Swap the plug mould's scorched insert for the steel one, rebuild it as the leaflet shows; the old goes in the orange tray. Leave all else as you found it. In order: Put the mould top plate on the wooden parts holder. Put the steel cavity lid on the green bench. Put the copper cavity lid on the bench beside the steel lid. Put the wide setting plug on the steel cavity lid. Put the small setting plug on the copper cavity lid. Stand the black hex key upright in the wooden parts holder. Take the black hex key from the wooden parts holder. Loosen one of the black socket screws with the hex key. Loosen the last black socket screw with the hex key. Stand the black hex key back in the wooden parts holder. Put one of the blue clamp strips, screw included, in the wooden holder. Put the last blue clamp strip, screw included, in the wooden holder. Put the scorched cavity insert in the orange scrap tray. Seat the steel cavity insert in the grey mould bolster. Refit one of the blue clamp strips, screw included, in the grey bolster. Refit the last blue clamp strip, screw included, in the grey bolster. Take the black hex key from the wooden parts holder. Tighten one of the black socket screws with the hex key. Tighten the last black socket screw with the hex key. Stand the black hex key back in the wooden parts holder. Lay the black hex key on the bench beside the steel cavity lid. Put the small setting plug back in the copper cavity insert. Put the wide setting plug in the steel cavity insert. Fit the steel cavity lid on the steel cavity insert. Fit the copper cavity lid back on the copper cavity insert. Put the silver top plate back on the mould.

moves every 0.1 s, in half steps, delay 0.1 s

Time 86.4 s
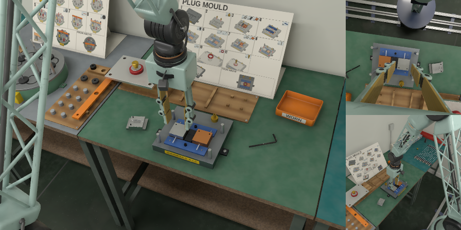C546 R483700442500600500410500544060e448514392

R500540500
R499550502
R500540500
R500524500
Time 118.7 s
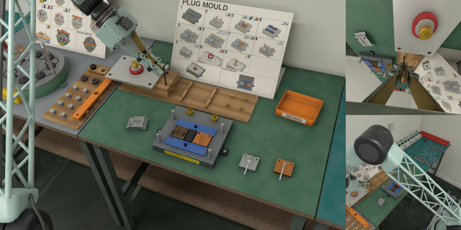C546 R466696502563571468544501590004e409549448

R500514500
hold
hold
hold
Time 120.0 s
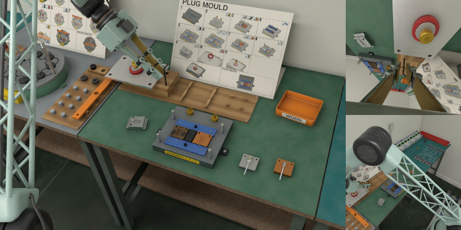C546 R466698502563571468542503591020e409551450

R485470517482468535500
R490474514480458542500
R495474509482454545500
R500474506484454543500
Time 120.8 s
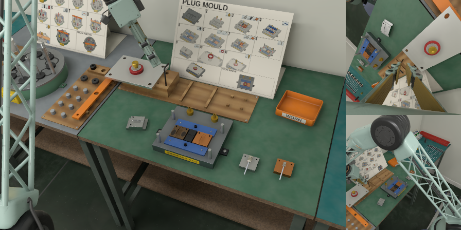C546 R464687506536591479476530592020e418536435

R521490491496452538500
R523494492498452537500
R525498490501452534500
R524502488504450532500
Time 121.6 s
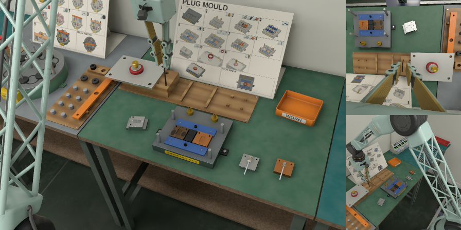C546 R472686503501600493414505551020e437529422

R504546495502488507500
R501548496
R499532498
R501514498500500500480
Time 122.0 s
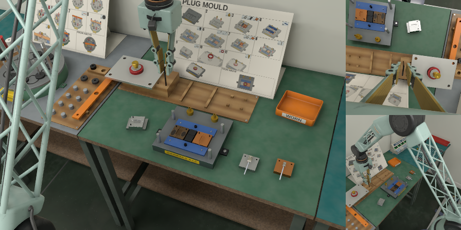C546 R473695501497600494410500544020e442532424

hold
hold
hold
hold
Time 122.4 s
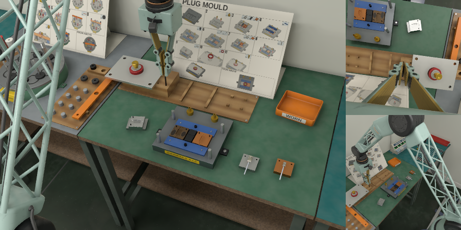C546 R473696501497600494410500544004e443533425

hold
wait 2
R500478500500502500500
R501456498500508500500
R507450483501530498500
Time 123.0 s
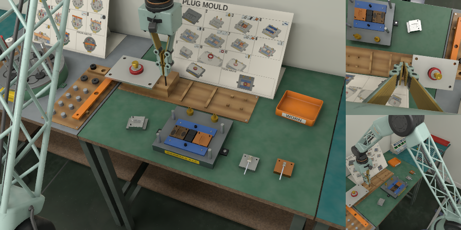C546 R473695501497600494410500544004e442532424

R513464468499554496500
R519478453499568496500
R522484448499570496500
R524492444497570497500
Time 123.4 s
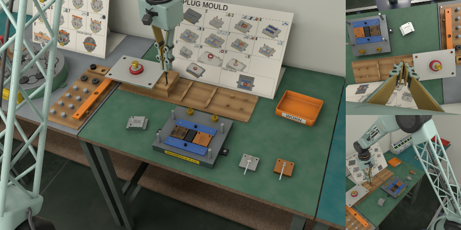C546 R475686496498600496429501571004e442526416

R524492444497570497500
R523494446497570495500
R523494446497570495500
R523494446499570496500
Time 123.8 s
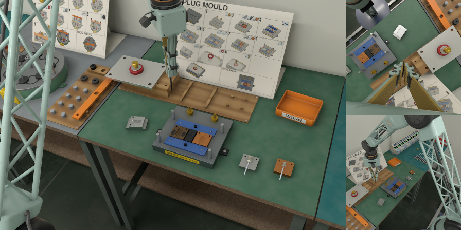C546 R480685484498600497473503596004e443521408

R524494444499570498500
R522492444499570498500
R523494446499572498500
R523492446499572498500
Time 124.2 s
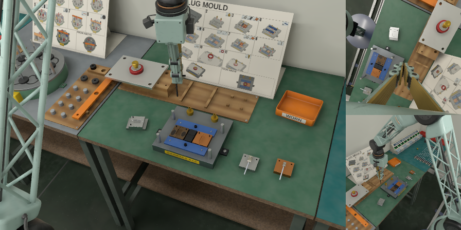C546 R485684473498600498523502597004e445517401

R523492446499570498500
R524494444497570497500
R524492444497570497500
R523494446499570498500
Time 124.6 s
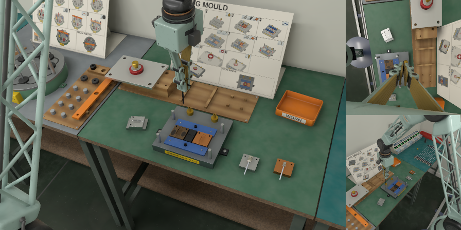C546 R490682462498600499568502573004e446513393

R523496446499570498500
R523498446499570498500
R520506449499566498500
R514516464499550498500
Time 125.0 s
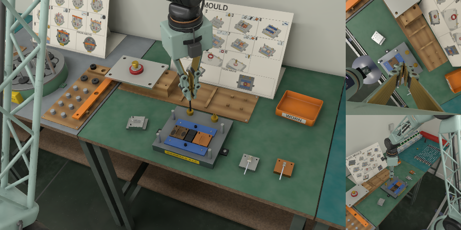C546 R494681451499600500595501531004e447511386

R507522481499532498500
R503516497498516499500
hold
hold
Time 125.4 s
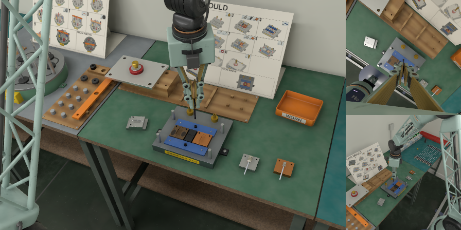C546 R497685446500600500600500505004e449511385

hold
hold
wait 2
R498514499500530500500
R498530499500558500500
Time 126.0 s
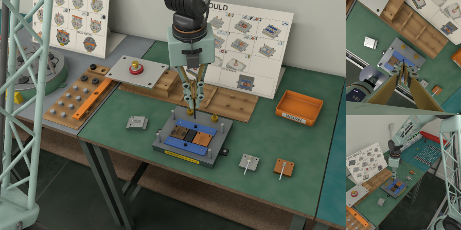C546 R497685446500600500600500505004e449511385

R498540501501572498500
R498536501501568498500
R496524499501544498500
R500516500
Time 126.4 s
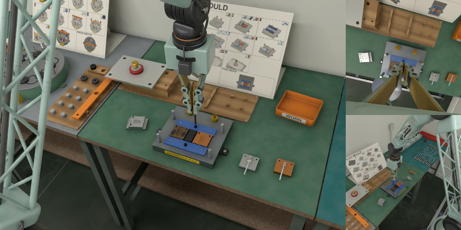C546 R496691446500600499592500460004e452514389

R500508500502496501500
R502508501502486501500
R502506501500482500500
R500504500500484500500
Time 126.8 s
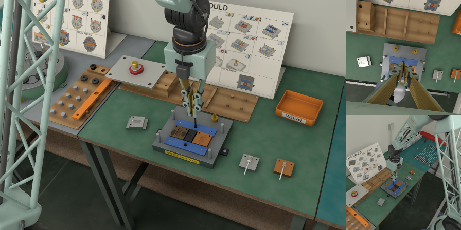C546 R496694446500600500591500458004e453514390

R500504500500490500500
hold
hold
hold
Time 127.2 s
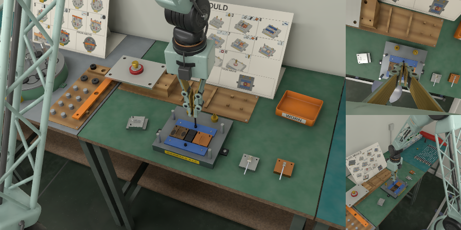C546 R496694446500600501594500465004e453514390

R502502501500466500500
R502502501500432500500
R504502501500414500500
R504502501501414498500
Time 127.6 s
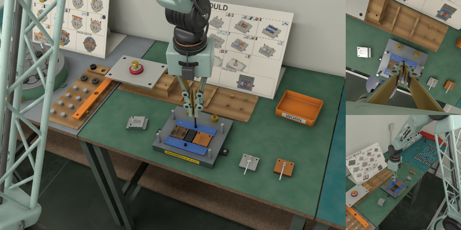C546 R496694446500600500599500487004e453515390

R504502501500414500500
R504502501500414500500
R504502501500412500500
R502502501502412499500
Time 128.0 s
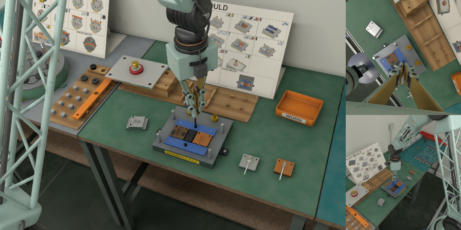C546 R497694446500600499589501546004e454515390

R501502502501414498500
R503502503498414499500
R503502505498414499500
R501502502500414500500
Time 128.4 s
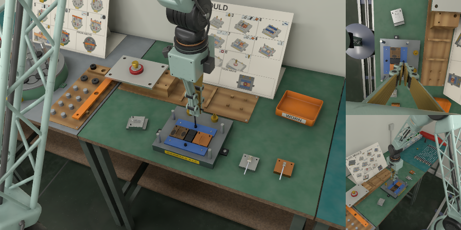C546 R497694446500600500545500589004e454515390

R499502502502414499500
R499502502501414498500
R501502504500414500500
R501502504498414499500
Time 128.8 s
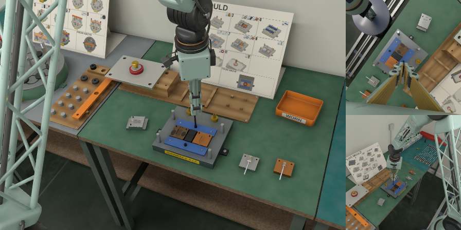C546 R498694447500600501485499599004e454515390

R499502504500414500500
R498502501502414499500
R498502501502414499500
R498502501500414500500
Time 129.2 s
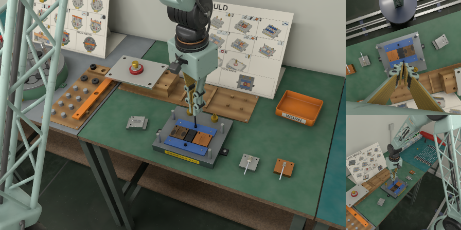C546 R497694448500600500431500572004e454515391

R497502503498414499500
R498502501501416498500
R496502499501416498500
R496502499502414501500
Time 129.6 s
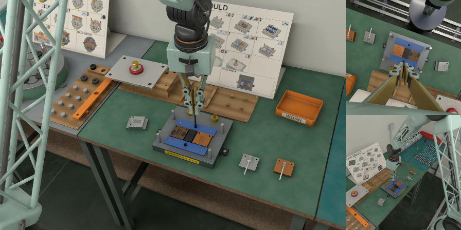C546 R497694448500600499402500519004e453515392

R498502499500414500500
R498502499498414499500
R498502499501414498500
R498502499501416498500
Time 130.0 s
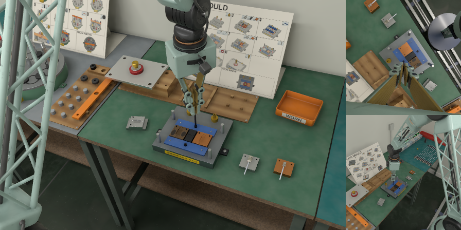C546 R496694448500600500409500459004e453515391

R499502498500414500500
R499502498500414500500
R499502498500414500500
R499502496501416498500
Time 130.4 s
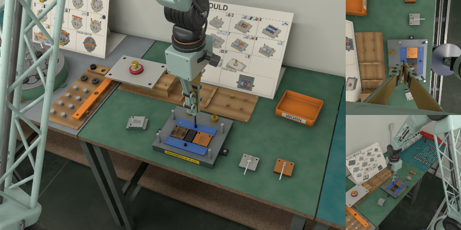C546 R495694448500600500449500414004e453515391

R501502496500416500500
R501502496500414500500
R502502499500414500500
R501502498501414498500
